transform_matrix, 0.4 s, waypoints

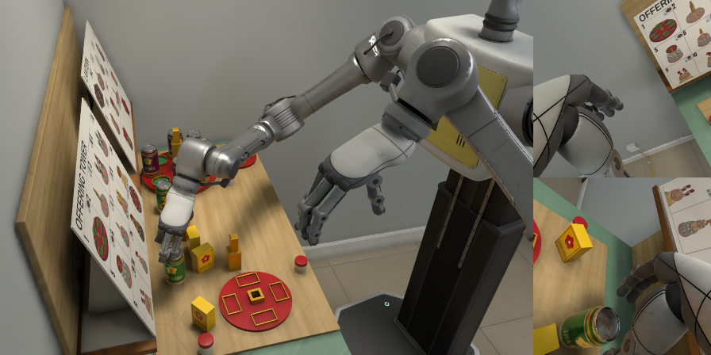R 726 -184 134, 21 -15 -97, 57 82 0, 71, tips 11 7 134, 26 94 135, 7 94 136, -11 43 71. L 572 240 515, 0 0 -100, -100 0 0, 104, tips 9 10 133, 25 -112 135, 7 -113 135, -11 -113 131. Base. Camera 907 649 948, -37 -72 -59, -90 43 4
right matrix: -0.792 0.573 0.212 0.726 0.552 0.820 -0.152 -0.184 -0.261 -0.004 -0.965 0.134; gripper: 0.071; thumb: 0.011 0.007 0.134; index: 0.026 0.094 0.135; middle: 0.007 0.094 0.136; ring: -0.011 0.043 0.071
left matrix: 0.000 -1.000 -0.002 0.572 -1.000 0.000 0.000 0.240 0.000 0.002 -1.000 0.515; gripper: 0.104; thumb: 0.009 0.010 0.133; index: 0.025 -0.112 0.135; middle: 0.007 -0.113 0.135; ring: -0.011 -0.113 0.131
base: 0.000 0.000 0.000

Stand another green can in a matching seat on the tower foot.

right matrix: -0.791 0.573 0.213 0.727 0.552 0.820 -0.152 -0.185 -0.262 -0.003 -0.965 0.101; gripper: 0.062; thumb: 0.012 0.011 0.134; index: 0.026 0.088 0.135; middle: 0.007 0.089 0.136; ring: -0.011 0.043 0.070
left matrix: 0.000 -1.000 -0.001 0.572 -1.000 0.000 0.000 0.240 0.000 0.001 -1.000 0.515
